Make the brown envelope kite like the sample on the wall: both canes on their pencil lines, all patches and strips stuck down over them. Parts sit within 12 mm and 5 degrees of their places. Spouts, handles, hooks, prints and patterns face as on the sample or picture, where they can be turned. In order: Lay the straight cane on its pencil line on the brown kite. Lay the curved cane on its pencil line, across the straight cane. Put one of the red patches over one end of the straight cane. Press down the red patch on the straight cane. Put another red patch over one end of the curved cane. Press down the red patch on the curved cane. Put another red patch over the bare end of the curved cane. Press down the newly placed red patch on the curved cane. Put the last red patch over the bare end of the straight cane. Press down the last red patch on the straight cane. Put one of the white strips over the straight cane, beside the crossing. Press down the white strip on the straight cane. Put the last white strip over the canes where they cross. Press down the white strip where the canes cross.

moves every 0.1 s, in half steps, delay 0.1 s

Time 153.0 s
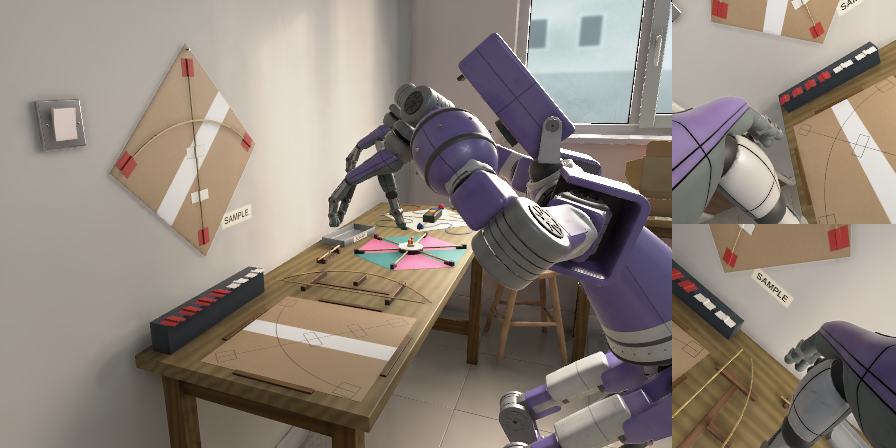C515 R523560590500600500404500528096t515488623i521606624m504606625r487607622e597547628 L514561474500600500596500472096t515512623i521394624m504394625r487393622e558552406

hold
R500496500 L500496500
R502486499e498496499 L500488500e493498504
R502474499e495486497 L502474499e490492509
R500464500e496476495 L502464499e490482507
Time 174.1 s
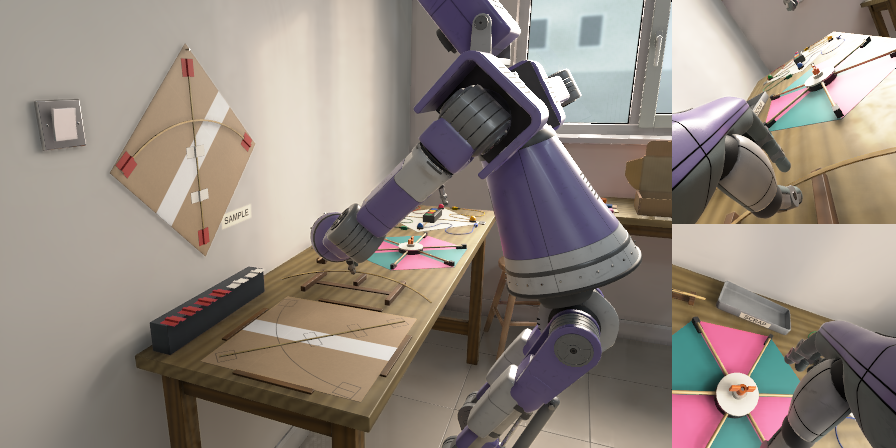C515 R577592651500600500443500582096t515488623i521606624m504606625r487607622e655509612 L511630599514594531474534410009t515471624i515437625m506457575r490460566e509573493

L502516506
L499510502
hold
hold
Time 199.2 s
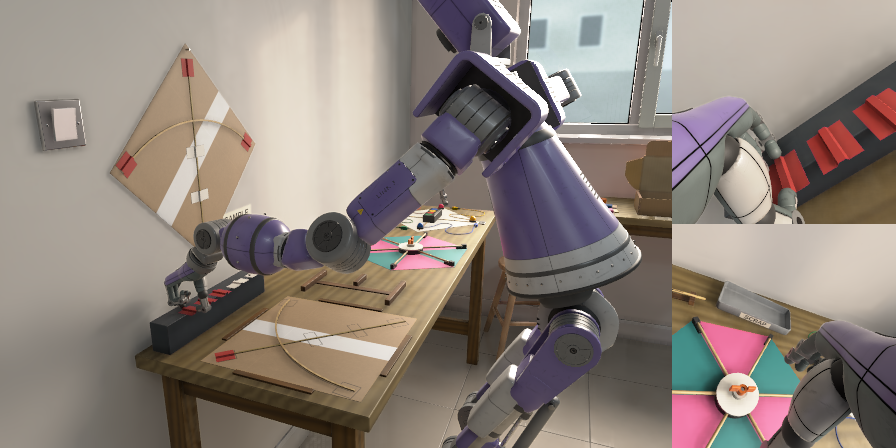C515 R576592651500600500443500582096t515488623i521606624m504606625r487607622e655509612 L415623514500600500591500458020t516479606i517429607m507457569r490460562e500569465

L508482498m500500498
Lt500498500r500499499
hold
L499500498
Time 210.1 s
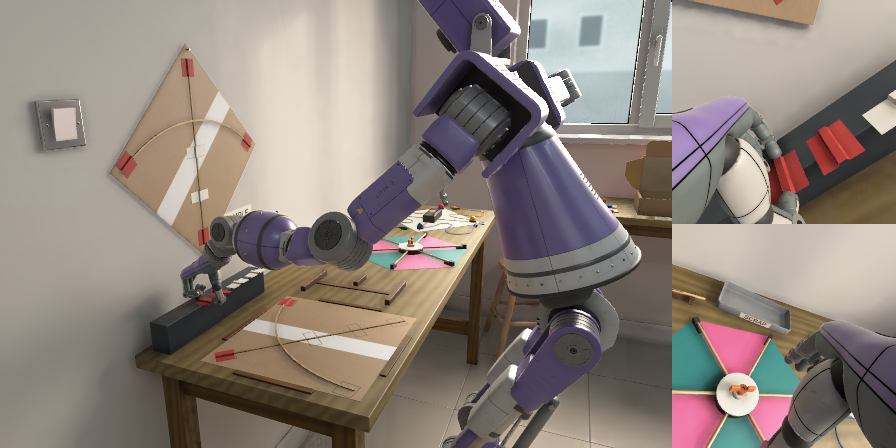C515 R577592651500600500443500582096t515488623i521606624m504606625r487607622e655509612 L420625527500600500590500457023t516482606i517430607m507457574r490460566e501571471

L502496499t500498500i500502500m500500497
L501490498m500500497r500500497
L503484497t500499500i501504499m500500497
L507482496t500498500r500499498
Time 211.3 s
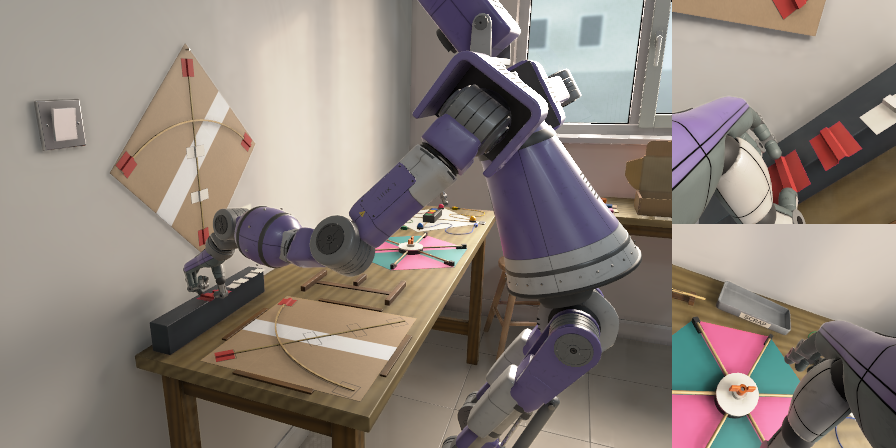C515 R576592651500600500443500582096t515488623i521606624m504606625r487607622e655509612 L423620525500600500590500457020t517478607i517430608m507457567r490459560e502572467

L564500455
L581504440500504500500
L592508428e560514394
L597514423500504500500
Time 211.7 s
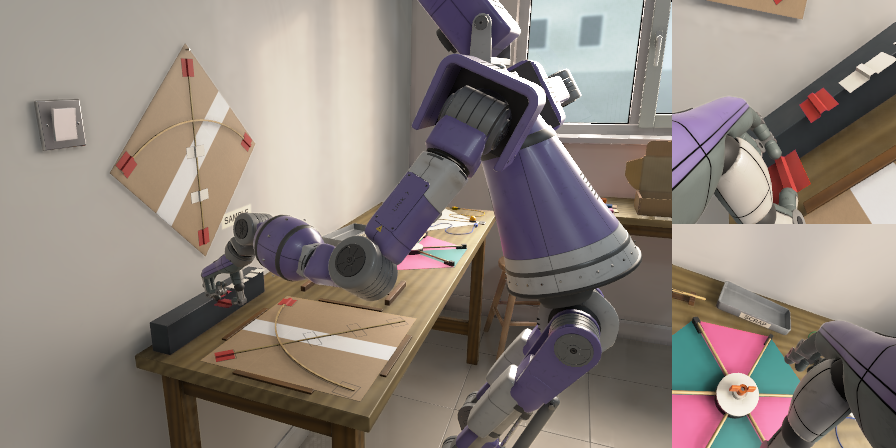C515 R576592651500600500443500582096t515488623i521606624m504606625r487607622e655509612 L437621514499600500589501455020t517478607i517430608m507457567r490459560e510577453

L597516423500506500500
L598520421
L596518421501504498500
L594520422501504498500
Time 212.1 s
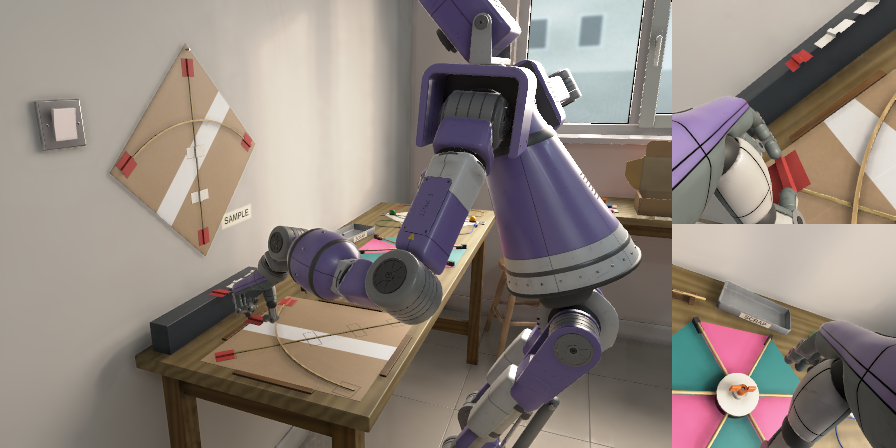C515 R576592651500600500443500582096t515488623i521606624m504606625r487607622e655508612 L457624498498600500588502453020t517478607i517430608m507457567r490459560e524577430

L595520424500506500500
L596520421500506500500
L598520421
L595520424500504500500
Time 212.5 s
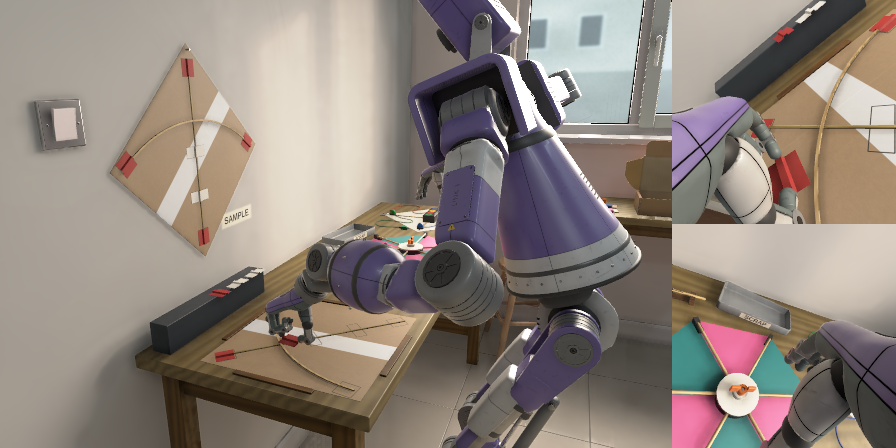C515 R577592651500600500443500582096t515488623i521606624m504606625r487607622e655508612 L476628482498600501586502449020t517478607i517430608m507457567r490459560e540568411

L595522424500504500500
L586524430499504498500
L576528439499504498500
L555528453
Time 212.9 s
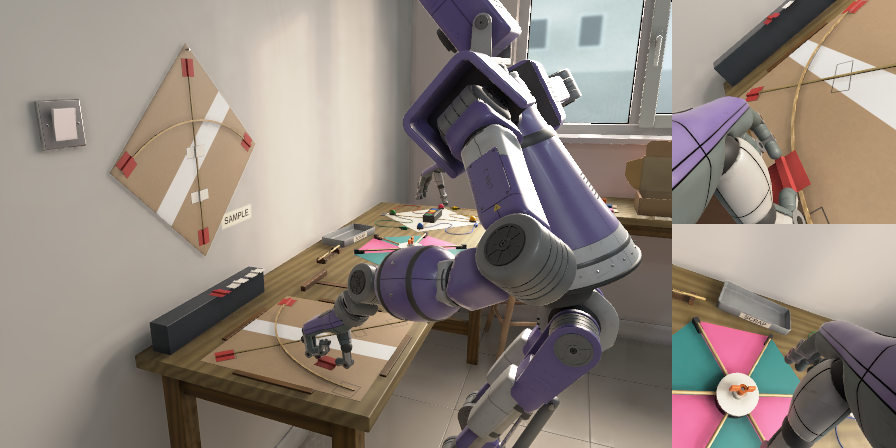C515 R577592651500600500443500582096t515488623i521606624m504606625r487607622e655508612 L495632466498600502585503447020t517478607i517430608m507457567r490459560e558556400

L540528466
L525524478
L514518490
L505508496
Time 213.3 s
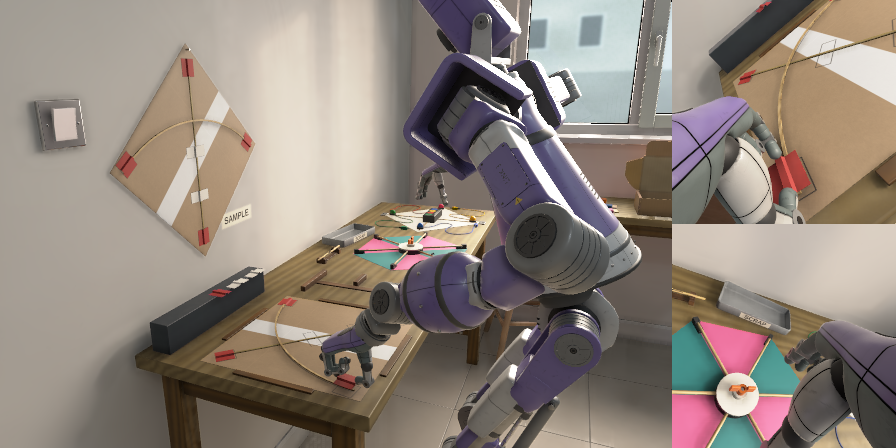C515 R577592651500600500443500582096t515488623i521606624m504606625r487607622e655508612 L502637460498600502584503446020t517478607i517430608m507457567r490459560e567552398

hold
L500500500
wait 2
L500504500
L501510502
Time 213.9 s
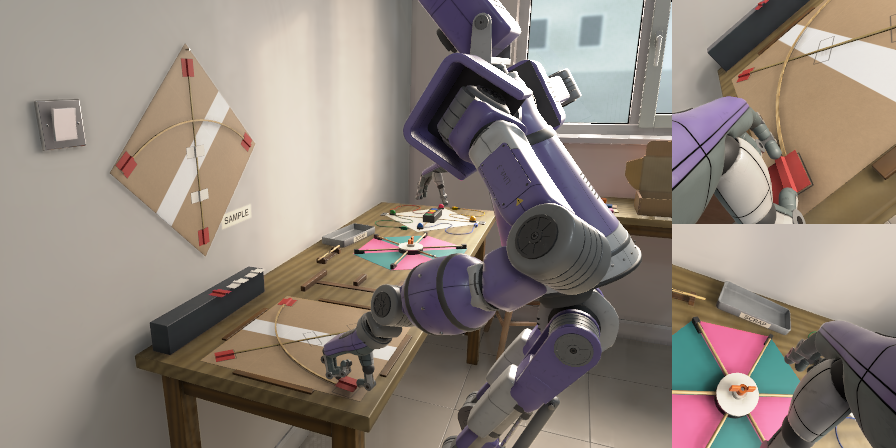C515 R577592651500600500443500582096t515488623i521606624m504606625r487607622e655508612 L503638460498600501584502446020t517478607i517430608m507457567r490459560e568552399

L501514502
L501514502
L501510502
L501506502
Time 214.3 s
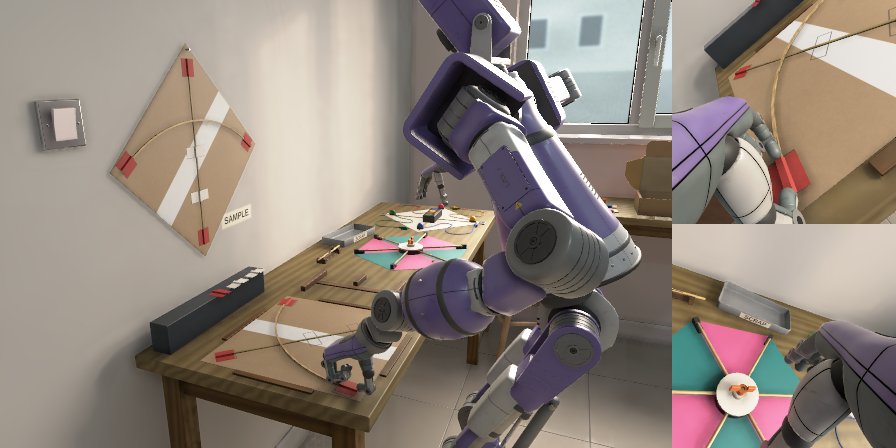C515 R577592651500600500443500582096t515488623i521606624m504606625r487607622e655508612 L503641460498600501584502446020t517478607i517430608m507457567r490459560e568554400

hold
Li500502500
Lt500499500i500501500
Lt500501500i500499500
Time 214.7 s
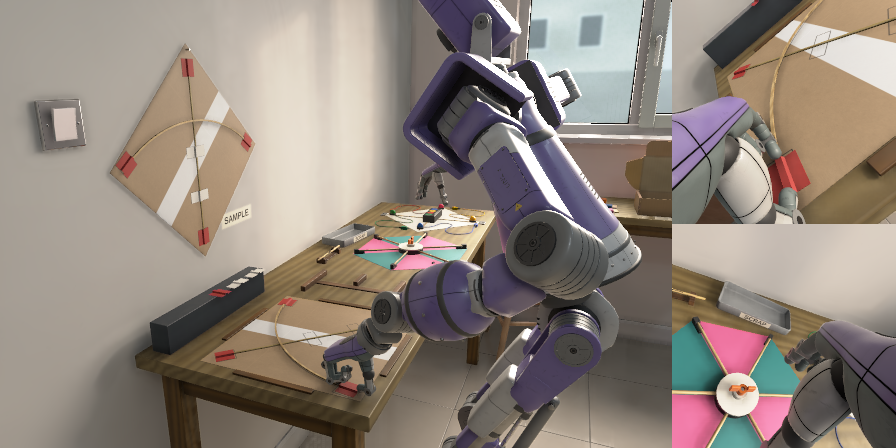C515 R577592651500600500443500582096t515488623i521606624m504606625r487607622e655508612 L503641460498600501584502446020t517478607i517429608m507457567r490459560e568554400

Lt500502500
Lt500503500i500498500
Lt500503500i500497500
Lt499505501i499493500m500500501r500500501
Lt499503500i499493499m500500504r500501503
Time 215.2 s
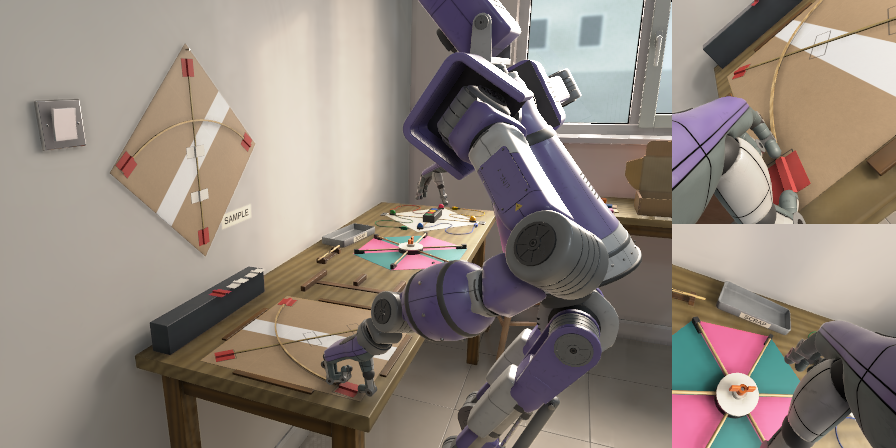C515 R577592651500600500443500582096t515488623i521606624m504606625r487607622e655508612 L503641460498600501584502446024t517481607i517428608m507457567r490459560e568554400

Li499493500m500500505r500501505
Li499497500m500500505
Li500500501r500500503
Li500502500r500500502
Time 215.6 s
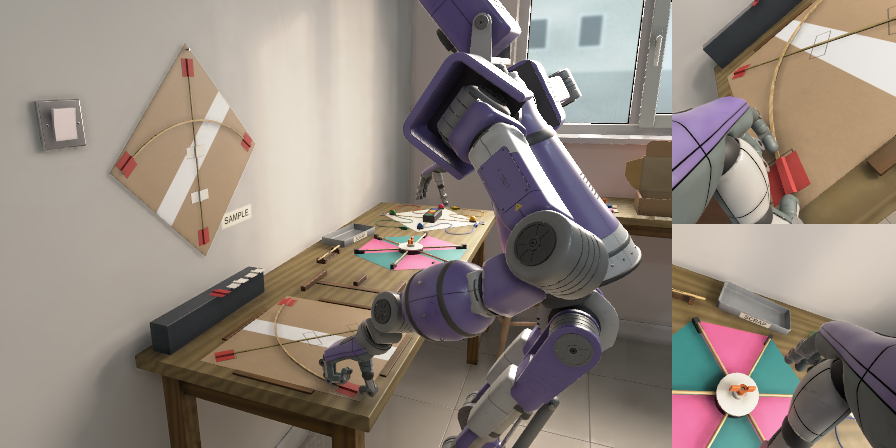C515 R577592651500600500443500582096t515488623i521606624m504606625r487607622e655508612 L503641460498600501584502446030t516484607i516420607m507457572r490460564e568554400

hold
Lm500500501
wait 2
L500492500
L502486499
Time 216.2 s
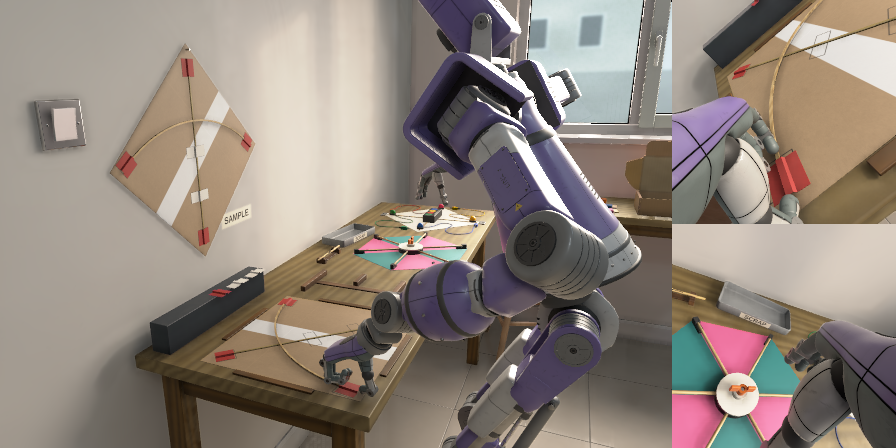C515 R577592651500600500443500582096t515488623i521606624m504606625r487607622e655508612 L503641460498600501584502446029t516484607i516422607m507457574r490460566e568554400

L512484492496500495500
L523486487493498490500
L529496484490498486500
L530510481490496486500
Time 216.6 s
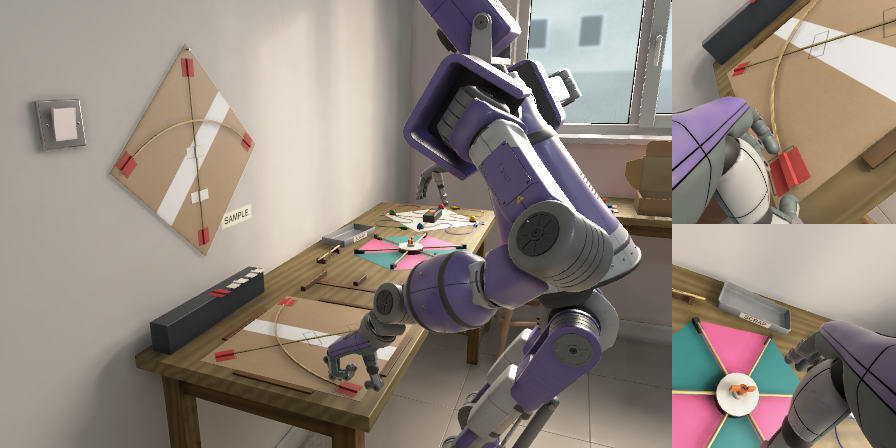C515 R577592651500600500443500582096t515488623i521606624m504606625r487607622e655508612 L506638458503600498585496447029t516484607i516422607m507457574r490460566e568551398

L521520488495498491500
L511526495498498494500
L502522499499500498500
L504524499
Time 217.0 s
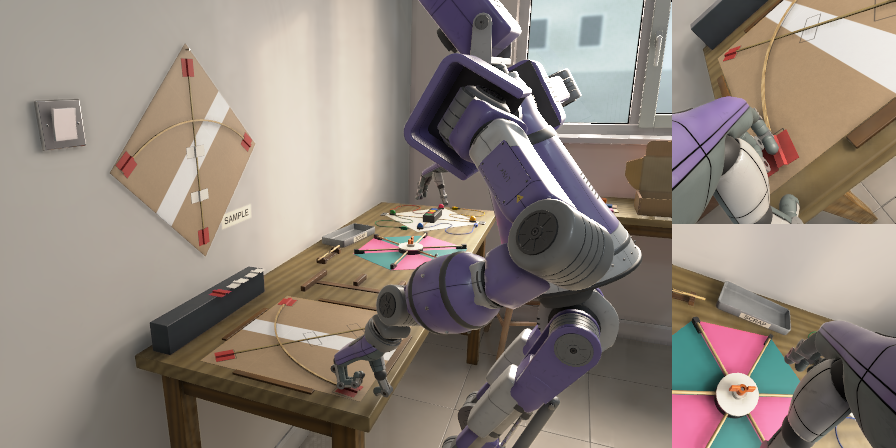C515 R577592651500600500443500582096t515488623i521606624m504606625r487607622e655508612 L509641456508600495585491448028t516484607i517424605m507457574r490460566e568550398

Li499497504
L507520496i498495505
Li498494506
Li498493507
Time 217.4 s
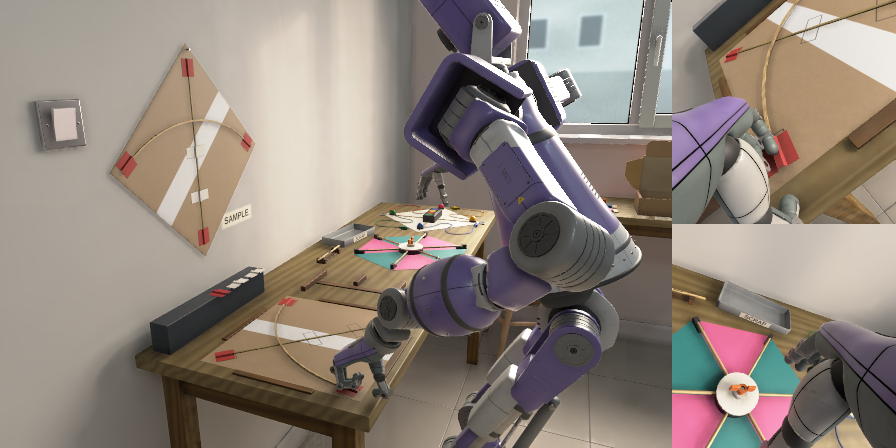C515 R577592651500600500443500582096t515488623i521606624m504606625r487607622e655508612 L509641456506600496585493448028t516484607i517426603m507457574r490460566e568551398

L507518496i498493508
L507512496i498492508
L505504496i498491508
L502490499i498491507
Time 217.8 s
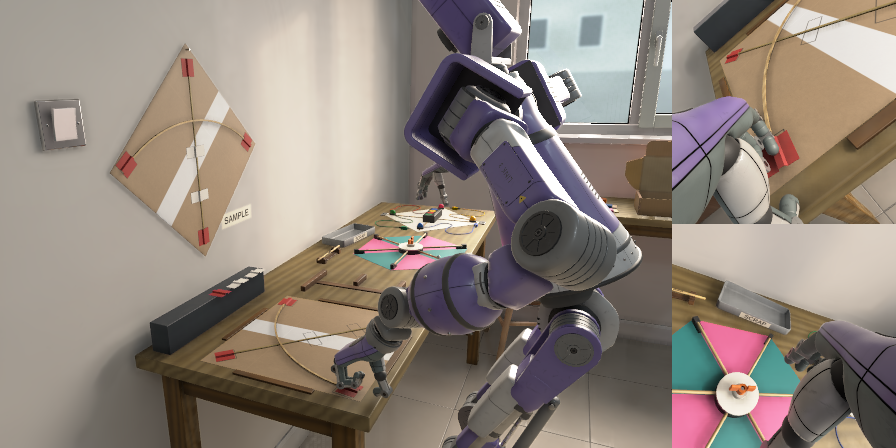C515 R577592651500600500443500582096t515488623i521606624m504606625r487607622e655509612 L509640456507600496585493448028t516484607i516424606m507457574r490460566e568551398

L495474505i498491506
L477462521498500499500
L457456539498498501500i500502498
L436460561501498502500i501506495e434532510
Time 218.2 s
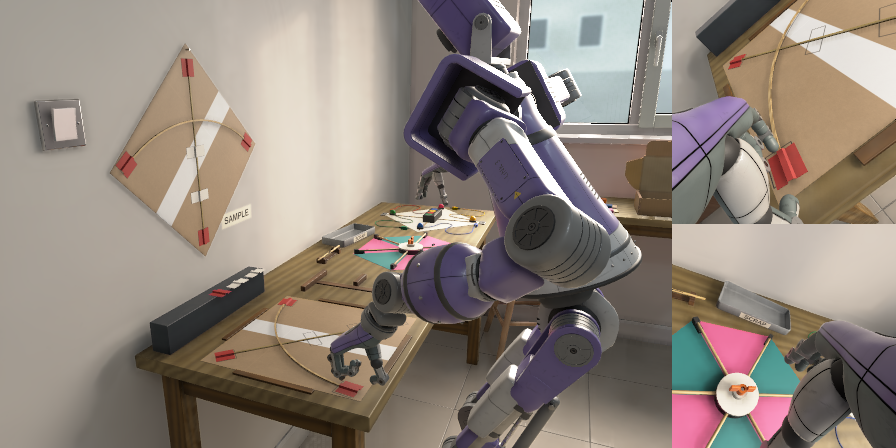C515 R577592651500600500443500582096t515488623i521606624m504606625r487607622e655509612 L507634459508600495585490449033t516484607i514415613m507457574r490460566e566549397

L422468576501498502500
L410472587501496502500i501503497
L407476590503496503500
L404476593503496503500
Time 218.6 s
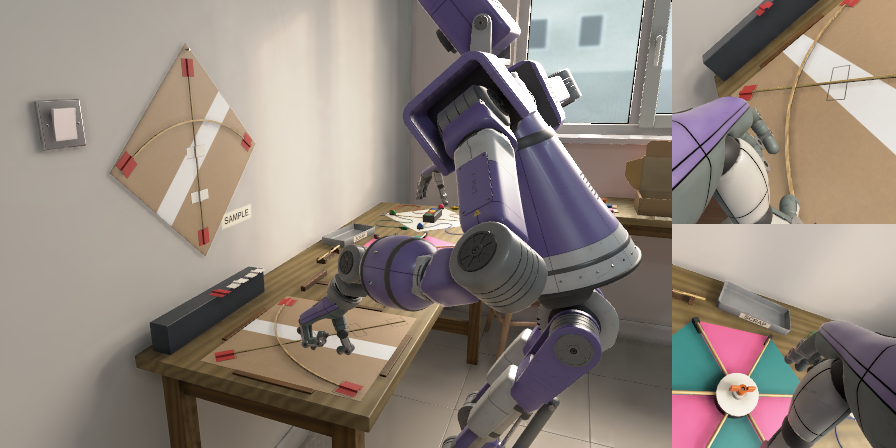C515 R576592651500600500443500582096t515488623i521606624m504606625r487607622e655509612 L490628475507600495587492451029t516484607i516422608m507457574r490460566e550559402

L402474594503498503500
L404474593503498503500
L402474596504496505500
L404474593
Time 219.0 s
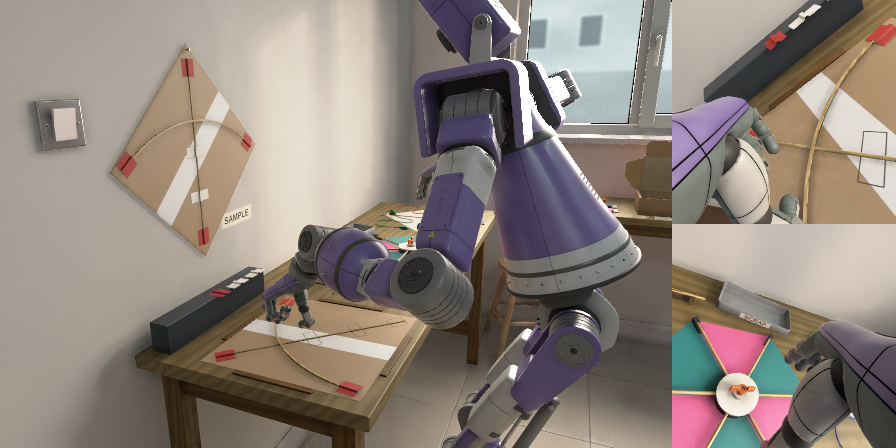C515 R576592651500600500443500582096t515488623i521606624m504606625r487607622e655509612 L471623495505600497588494453029t516484607i516422607m507457574r490460566e533573419

L404474593501496504500
L404476593502496506500
L402478596
L402486594504498505500
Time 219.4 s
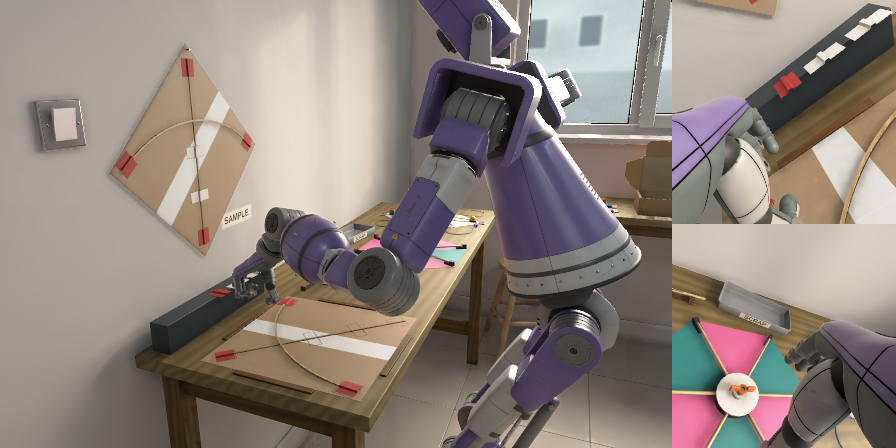C515 R576592651500600500443500582096t515488623i521606624m504606625r487607622e655509612 L451619515503600498589496455029t516484607i516422607m507457574r490460566e518579442

L404496593504496505500
L414506584
L428510570501496504500
L446510551
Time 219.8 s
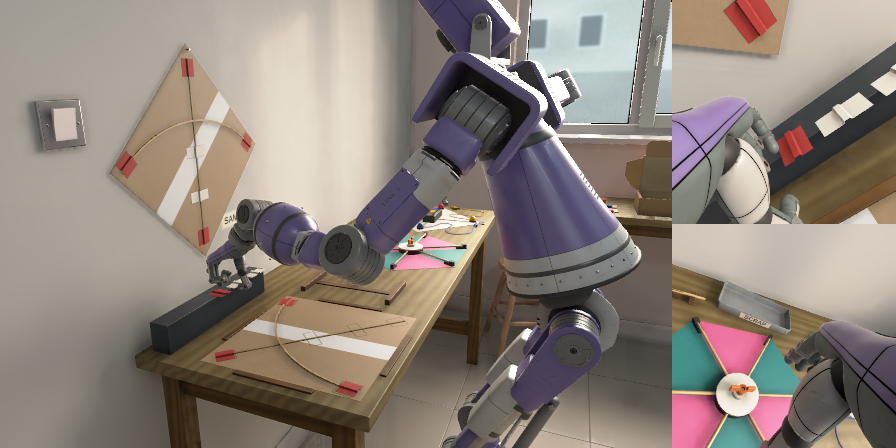C515 R576592651500600500443500582096t515488623i521606624m504606625r487607622e655509612 L434618531502600499590498456029t516484607i516422607m507457574r490460566e506575465

L467508530503498503500
L483506513
hold
L498502499501500502500
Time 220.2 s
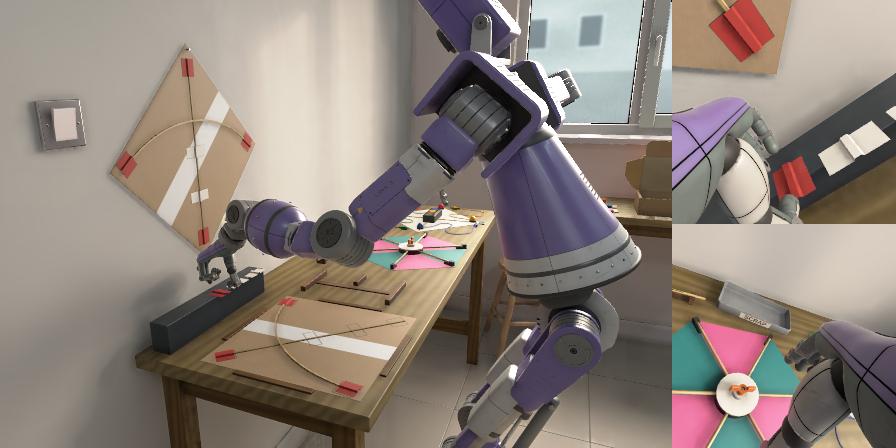C515 R576592651500600500443500582096t515488623i521606624m504606625r487607622e655509612 L426619539501600500590499457029t516484607i516422607m507457574r490460566e502571476

hold
L499502498
L499510498
L499518498
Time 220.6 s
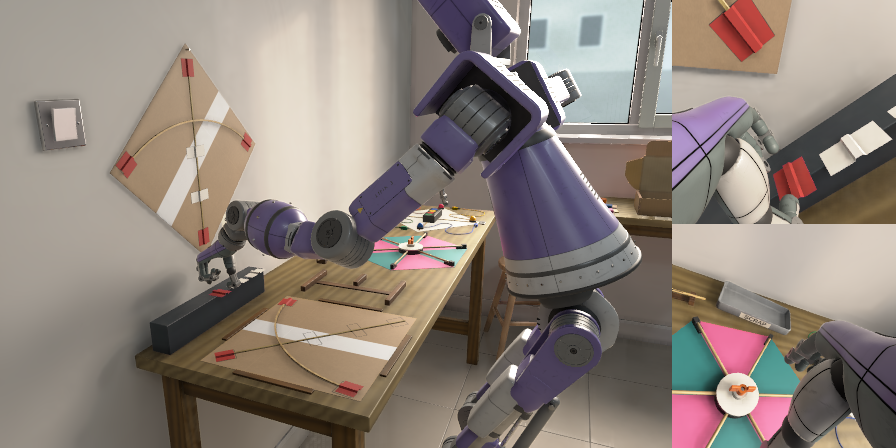C515 R577592651500600500443500582096t515488623i521606624m504606625r487607622e655509612 L426620539500600500590500457029t516484607i516422607m507457574r490460566e502571476

L499522498
L498522501
L498518501
L501510502
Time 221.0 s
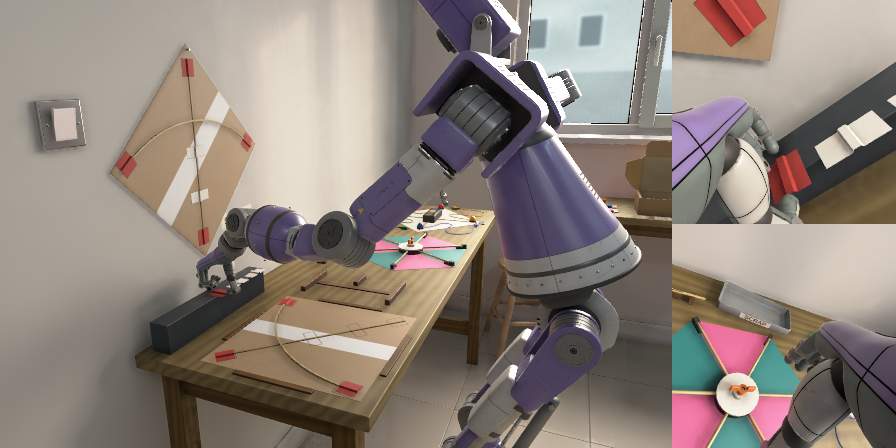C515 R577592651500600500443500582096t515488623i521606624m504606625r487607622e655509612 L426624539500600500590500457029t516484607i516422607m507457574r490460566e502572477

L500504500
hold
Lt501498500i500502501
Lt501495500i500504501
hold
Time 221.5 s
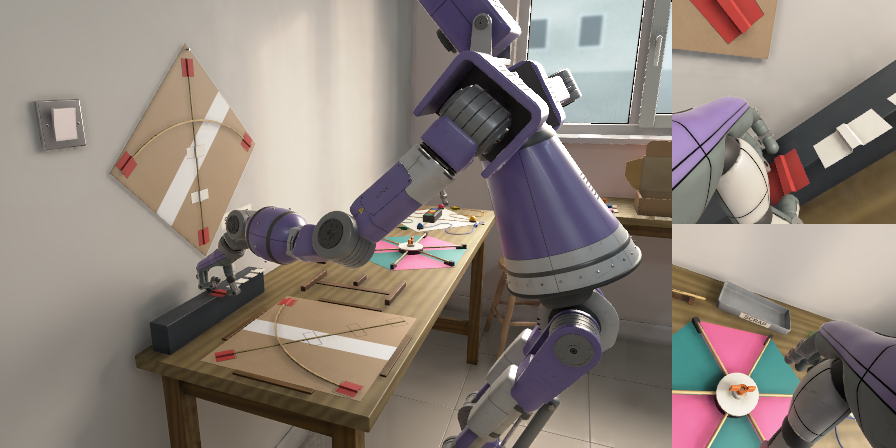C515 R577592651500600500443500582096t515488623i521606624m504606625r487607622e655509612 L425625539500600500590500457029t516484607i516423607m507457574r490460566e502572477

L502504499t501495499i501505500
Lt500501499i501505500
Lt500502500
Li500504501
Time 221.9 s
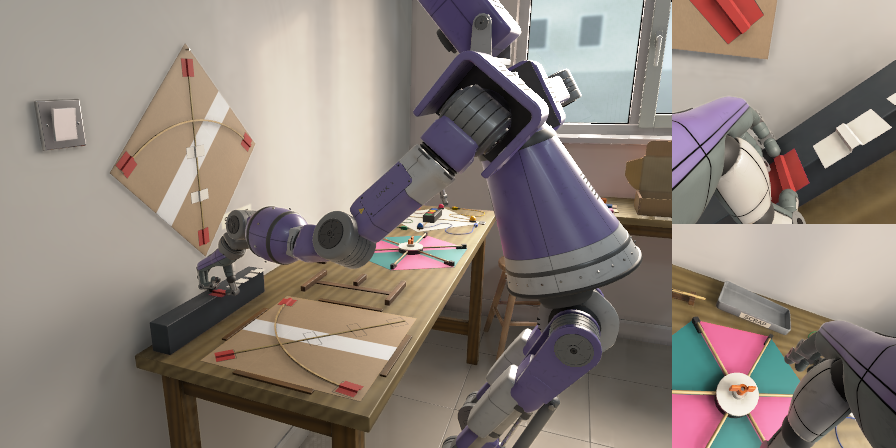C515 R577592651500600500443500582096t515488623i521606624m504606625r487607622e655509612 L426625539500600500590500457022t517480606i517428607m507457574r490460566e502572477

Lt500499500i500501500m500500499
Lt500497500i500501500m500500497r500500497
L502500499i500502499
L502496499t500497500m500500497r500500497
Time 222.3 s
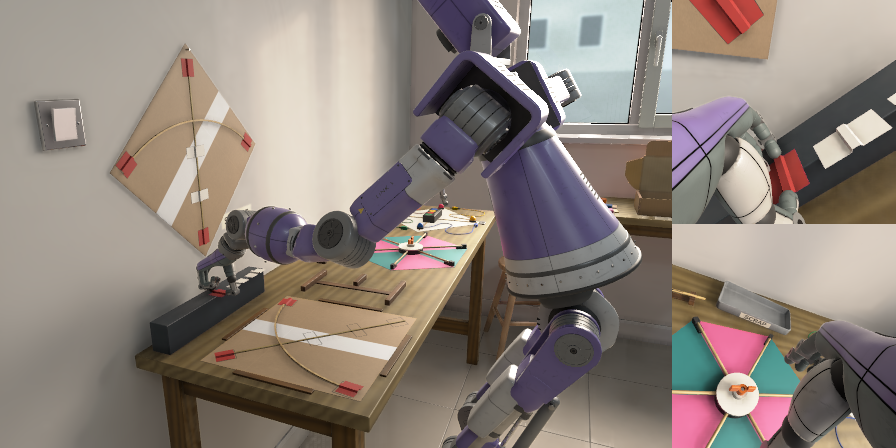C515 R577592651500600500443500582096t515488623i521606624m504606625r487607622e655509612 L426625539500600500590500457022t516480607i517429607m507457572r490460564e502572477

L502490499i500503499m500500497r500500497
L503486497i500503500m500500497
L505482496t500498499r500499498
L507482496
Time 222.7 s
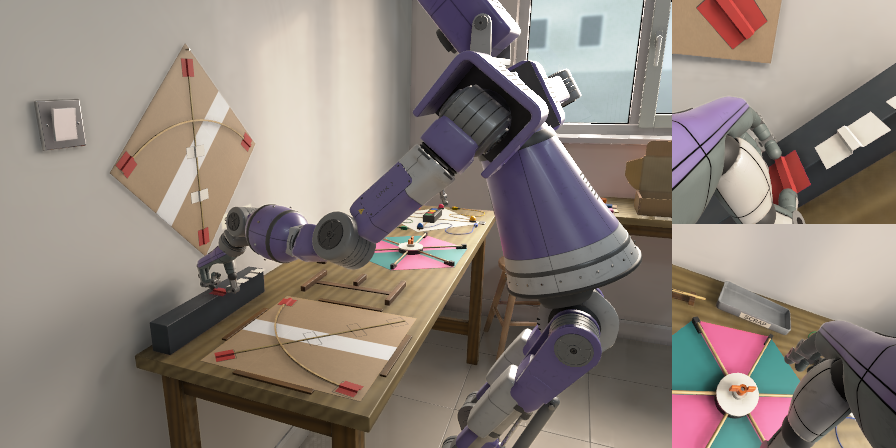C515 R576592651500600500443500582096t515488623i521606624m504606625r487607622e655509612 L426622539500600500590500457021t516479607i517430607m507457569r490460561e502572477

Lt500497499
L502496499t500498499
hold
hold
L513500496500496500500i501504498m500499499
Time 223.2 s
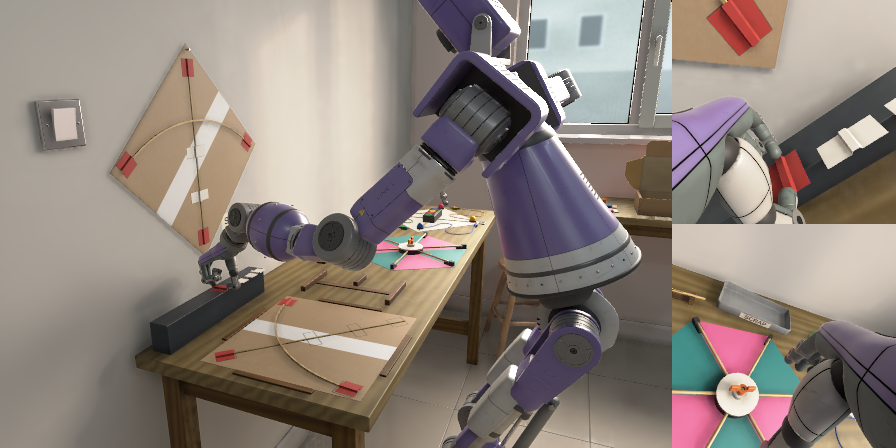C515 R577592651500600500443500582096t515488623i521606624m504606625r487607622e655509612 L427621539500600500590500457020t517478607i517429608m507457568r490459560e503572475

L531498493500492500500
L557500490500488500500
L580500490501484502500r500500499
L607506489498478501500e560546460
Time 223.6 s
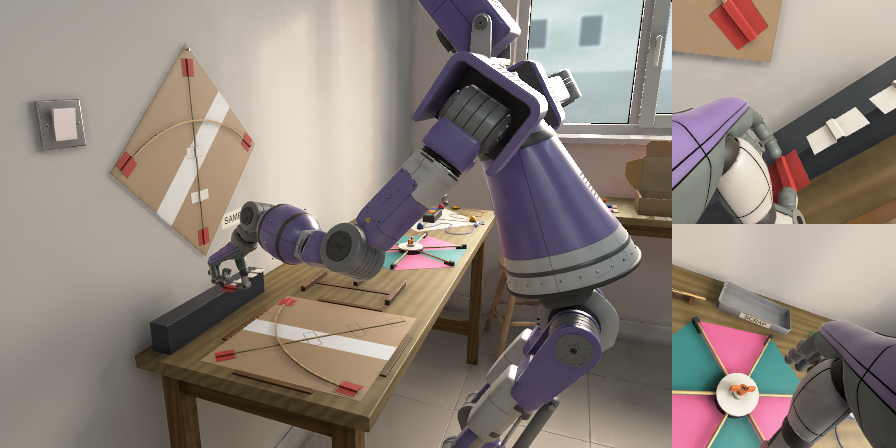C515 R576592651500600500443500582096t515488623i521606624m504606625r487607622e655509612 L433620537500600500592500462020t517478607i517429608m507456568r490459560e506576472

L621508487498474501500
L625514488500474500500
L630518490500474500500
L629520493500474500500
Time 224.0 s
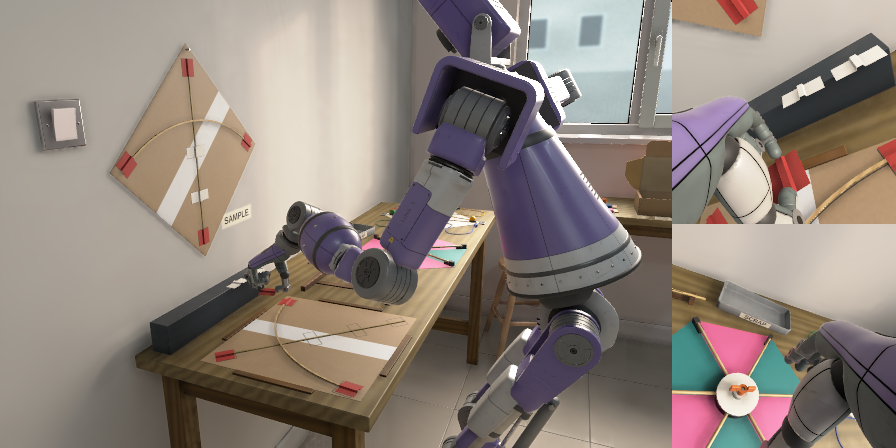C515 R577592651500600500443500582096t515488623i521606624m504606625r487607622e655509612 L456622534499600500598501478020t517478607i517429608m507456567r490459559e520586465

L629520493500474500500
L629520493498472501500e584526497
L627520493498474501500
L629520493498474499500
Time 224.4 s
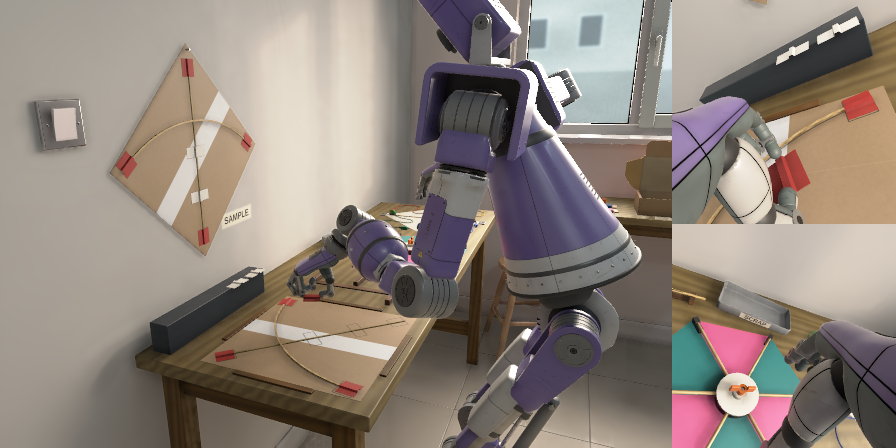C515 R577592651500600500443500582096t515488623i521606624m504606625r487607622e655509612 L486626532497600500600503500020t517478607i517429608m507456567r490459559e538593463

L627520493499474498500
L627520493500474500500e586506503
L624522492498474501500e584502502
L614524493498476501500e573498500
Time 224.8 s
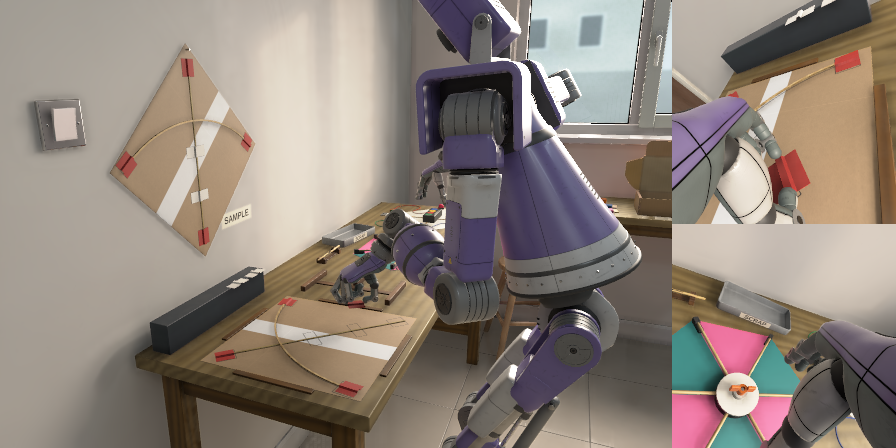C515 R577592651500600500443500582096t515488623i521606624m504606625r487607622e655509612 L513630530497600500598503518020t517478607i517429608m507456567r490459559e557595463

L598526495500482500500e539496497
L577528495500488500500e510498493
L552528494499492498500e496500493
L531522498499496498500e497500497
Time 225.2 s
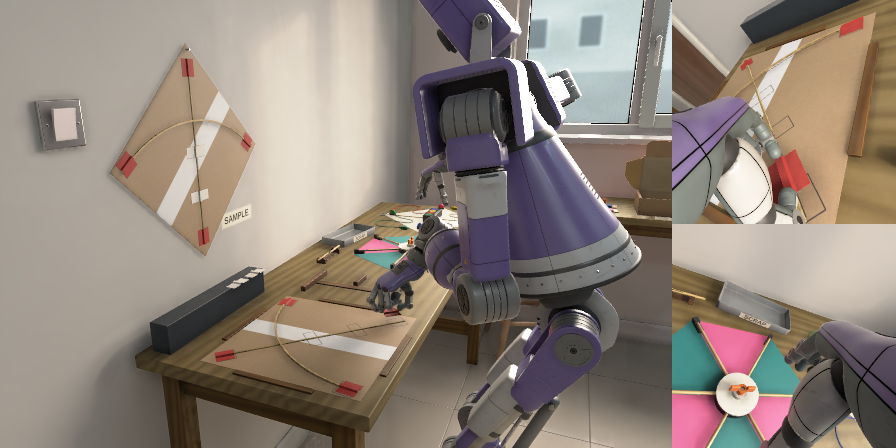C515 R577592651500600500443500582096t515488623i521606624m504606625r487607622e655509612 L531635529497600499595503530020t517478607i517429608m507456567r490459559e566595462

L516516500
hold
L502504499
hold
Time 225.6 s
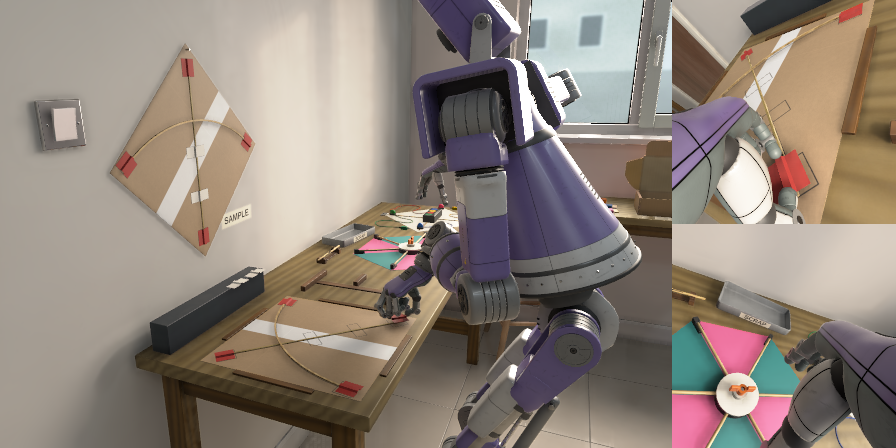C515 R577592651500600500443500582096t515488623i521606624m504606625r487607622e655509612 L535638528497600499595503531020t517478607i517429608m507456567r490459559e566595461

hold
L500504500
L501510502499498498500
L501514502501498498500
L501514502501498498500
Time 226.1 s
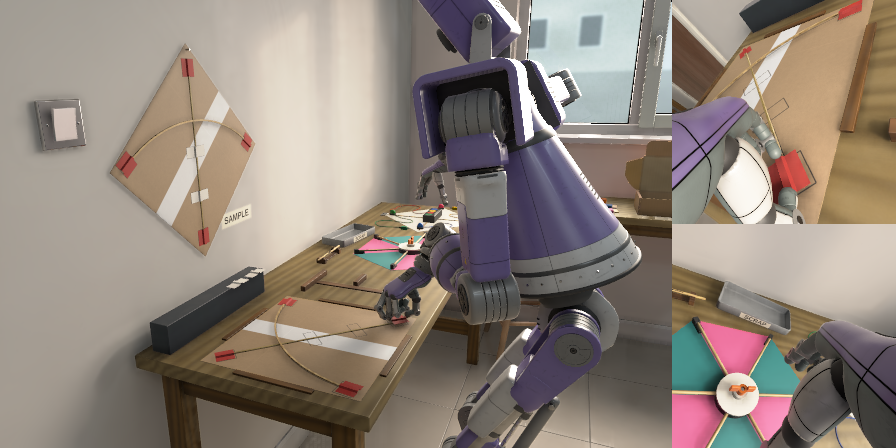C515 R577592651500600500443500582096t515488623i521606624m504606625r487607622e655509612 L535640528498600499595502532020t517478607i517429608m507456567r490459559e567595461

L500510500
L500506500
hold
Lt500499500
Li500501500
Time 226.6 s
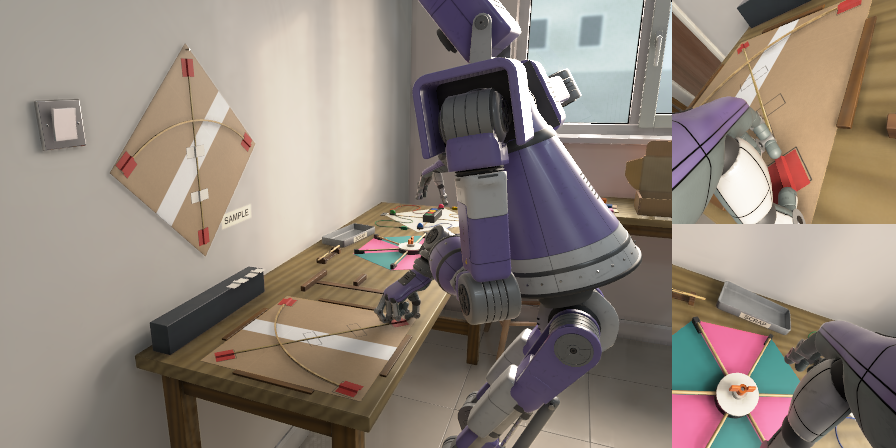C515 R577592651500600500443500582096t515488623i521606624m504606625r487607622e655508612 L535641529499600500595501532021t517479606i517429607m507456567r490459559e567595461

Lt500501500i500499500
Lt500502500
Lt500503500i500498500
Lt500503500i500497500
Lt499505501i499493501m500500501r500500501
Lt499503501i498492501m500501504r500501504
Lm500501505r500501505
Li499494501m500500505r500501505
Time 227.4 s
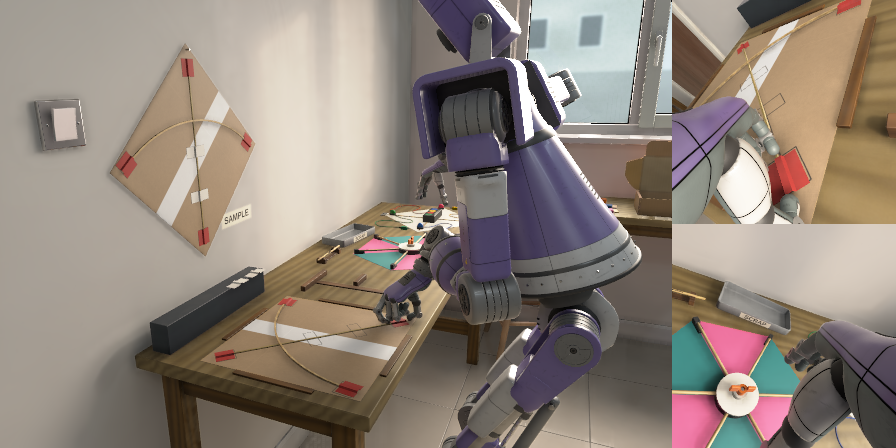C515 R577592651500600500443500582096t515488623i521606624m504606625r487607622e655509612 L535641529499600500595501532029t516484607i516423607m507456570r490459562e567595461

Li499496501
L498498501
hold
L500498500
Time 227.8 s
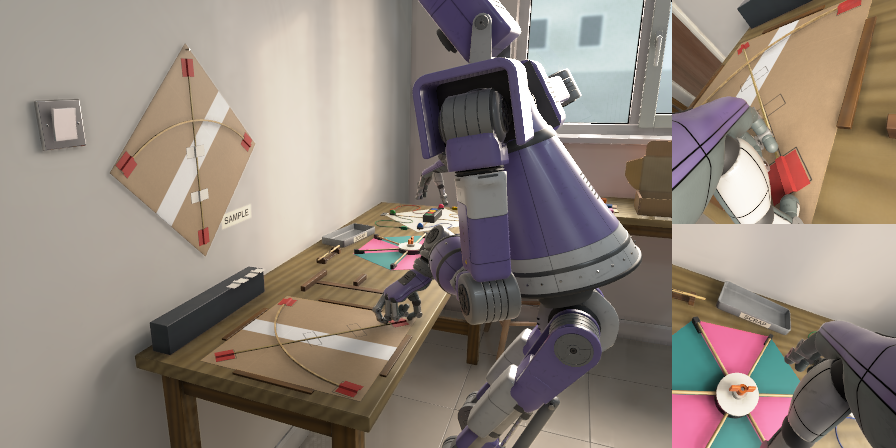C515 R577592651500600500443500582096t515488623i521606624m504606625r487607622e655509612 L535641529499600500595501532031t516484607i516419608m507456574r490460565e567595461

L500498500i500500501
Li500502500
Li500503500
hold
L500494500
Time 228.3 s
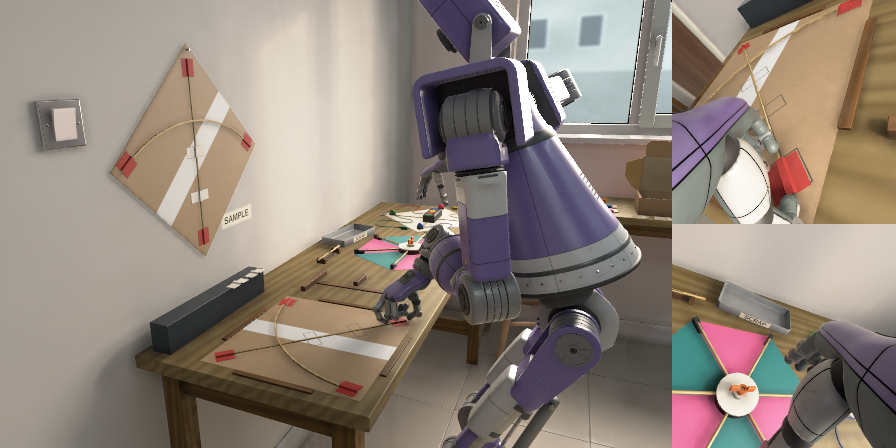C515 R577592651500600500443500582096t515488623i521606624m504606625r487607622e655509612 L535641529499600500595501532030t516484607i516421608m507456574r490460565e567595461

L502488501499500498500i500501499
L514484506502498493500e488502503
L526488509505498488500e485502506
L532500512504498486500e493502506
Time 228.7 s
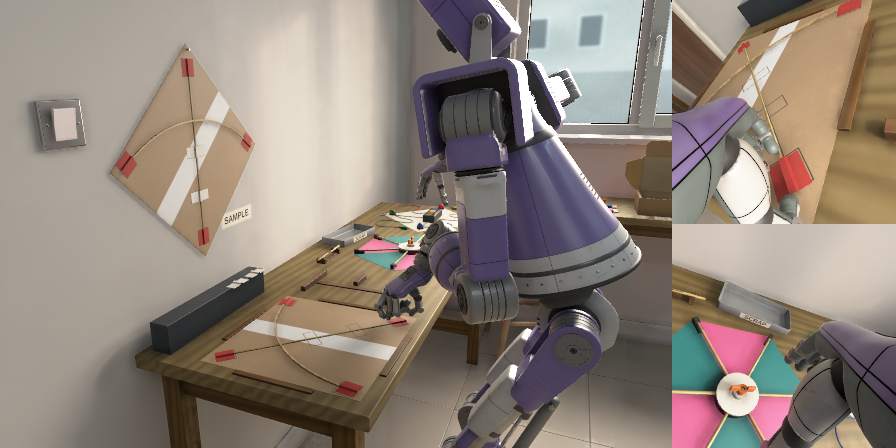C515 R577592651500600500443500582096t515488623i521606624m504606625r487607622e655509612 L537638529502600501594498533030t516484607i516422607m507456574r490460565e566595462

L532510512504496486500e498500507
L521520509e497500505
L507524502
L502524499
